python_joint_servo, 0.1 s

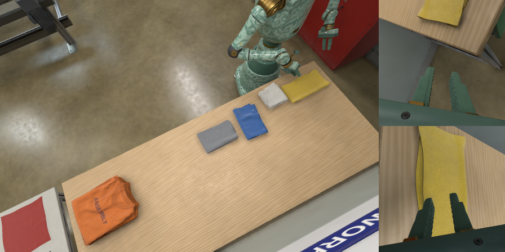R joints -9 39 -26 129 35 -60 -40, 360 -165 893, 59 39 -71, 76 3 65, 25. L joints 8 51 -53 131 18 -61 -6, 346 145 895, 61 -36 -71, -76 -2 -64, 25. Torso joints 409. Base. Camera 649 -1165 2189, -33 15 -93, 61 78 -9
right.servo_j([-0.161, 0.683, -0.462, 2.244, 0.618, -1.048, -0.701])
right.gripper.move(0.025)
left.servo_j([0.132, 0.888, -0.933, 2.288, 0.321, -1.067, -0.113])
left.gripper.move(0.025)
torso.move(0.409)
base.move(0.000, 0.000, 0.000)

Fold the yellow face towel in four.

right.servo_j([-0.163, 0.687, -0.460, 2.244, 0.619, -1.043, -0.702])
left.servo_j([0.132, 0.885, -0.933, 2.289, 0.320, -1.072, -0.113])
base.move(0.000, 0.005, 0.088)
